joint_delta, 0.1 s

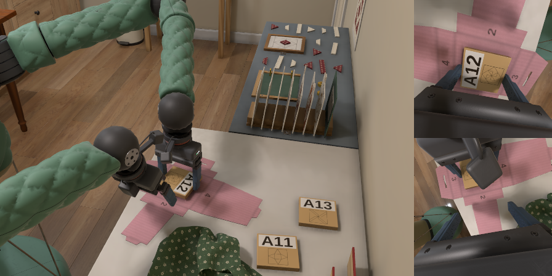R joints 103 37 -99 113 -77 59 -9, 696 27 78, 5 43 -90, 99 -11 0, 107. L joints 110 43 -111 113 100 -78 -30, 709 154 22, 0 0 -100, -99 11 0, 89. Torso joints 460. Camera 1096 -619 765, -30 76 -58, 93 37 0

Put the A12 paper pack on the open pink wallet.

L497500499501496503501497
